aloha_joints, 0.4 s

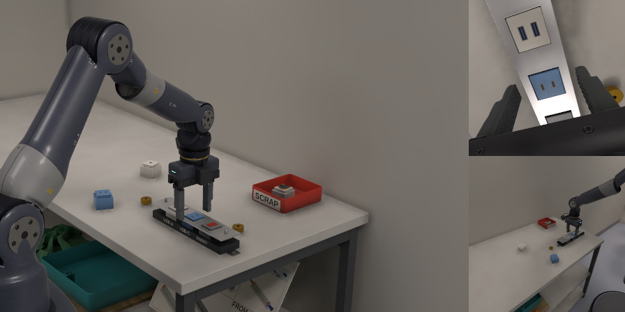R joints -18 46 74 0 59 -77, 552 162 54, 0 0 -100, 100 9 0, 66. Torso joints 465. Base. Camera -328 -1209 772, 55 76 -34, 82 -58 3
[-0.316, 0.804, 1.298, 0.004, 1.033, -1.350, 0.60, 0.465, 0.000, 0.000, 0.000]

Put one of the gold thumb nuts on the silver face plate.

[-0.463, 0.851, 1.164, 0.006, 1.126, -1.119, 0.41, 0.465, 0.000, 0.000, 0.000]
